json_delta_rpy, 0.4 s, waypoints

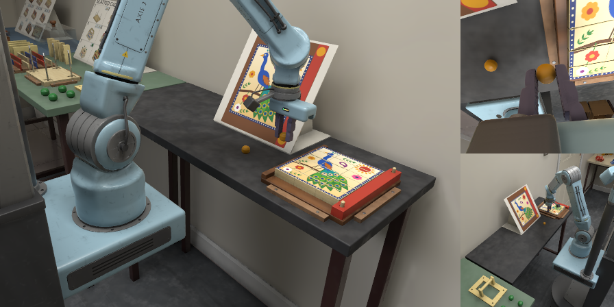R 424 -159 85, 0 -1 -100, 1 -100 1, 21. Base. Camera -249 -681 443, 63 64 -45, 73 -68 4

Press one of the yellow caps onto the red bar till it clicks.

{"arm": {"position": {"x": 75.3, "y": -125.1, "z": 3.7}, "rotation": {"roll": 0.4, "pitch": -0.3, "yaw": 0.0}, "grip": 0.00}, "base": {"forward": 0.0, "left": 0.2, "turn_left": 0.0}}
